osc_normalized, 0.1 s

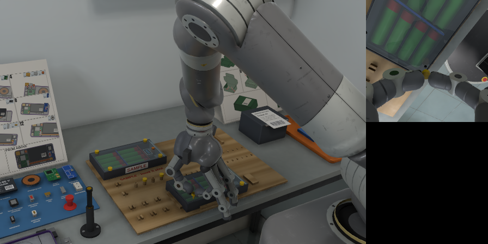R 456 98 60, -3 -1 -100, -84 -54 3, 4, tips 0 -16 158, 30 94 176, 0 12 161, -30 99 174. Camera -261 594 720, 75 -47 -47, -49 -87 7

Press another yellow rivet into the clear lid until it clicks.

[0.000, 0.000, 0.000, -0.006, -0.003, -0.006, 1.00, 0.000, 0.000, 0.000, 0.000, 0.000, 0.000, 0.000, 0.000, 0.000, 0.000, 0.000, 0.000]
